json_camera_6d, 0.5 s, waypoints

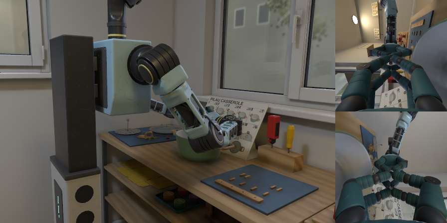R 149 31 1308, -57 -14 81, 2 -99 -16, 0, tips 19 -8 110, 19 9 110, -19 7 108, -19 -6 108. L 142 30 1316, 57 14 -81, -2 99 16, 0, tips 19 7 132, 19 -9 131, -19 -6 130, -19 6 130. Base. Camera 446, 1 -99 -16
{"right": {"position": [0.149, 0.031, 1.308], "rotation": [-0.823, 0.079, -0.562, 0.016, -0.986, -0.163], "gripper": 0.000, "thumb": [0.019, -0.008, 0.110], "index": [0.019, 0.009, 0.110], "middle": [-0.019, 0.007, 0.108], "ring": [-0.019, -0.006, 0.108]}, "left": {"position": [0.142, 0.030, 1.316], "rotation": [-0.822, 0.080, -0.564, -0.016, 0.986, 0.164], "gripper": 0.000, "thumb": [0.019, 0.007, 0.132], "index": [0.019, -0.009, 0.131], "middle": [-0.019, -0.006, 0.130], "ring": [-0.019, 0.006, 0.130]}, "base": [0.000, 0.000, 0.000]}

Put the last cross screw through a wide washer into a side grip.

{"right": {"position": [0.149, 0.031, 1.308], "rotation": [-0.823, 0.080, -0.562, 0.016, -0.986, -0.163], "gripper": 0.000, "thumb": [0.019, -0.006, 0.108], "index": [0.019, 0.004, 0.107], "middle": [-0.019, 0.004, 0.107], "ring": [-0.019, -0.004, 0.107]}, "left": {"position": [0.142, 0.030, 1.316], "rotation": [-0.822, 0.080, -0.564, -0.017, 0.986, 0.164], "gripper": 0.020, "thumb": [0.019, 0.018, 0.131], "index": [0.019, -0.019, 0.130], "middle": [-0.019, -0.015, 0.131], "ring": [-0.019, 0.015, 0.131]}, "base": [0.000, 0.000, 0.000]}
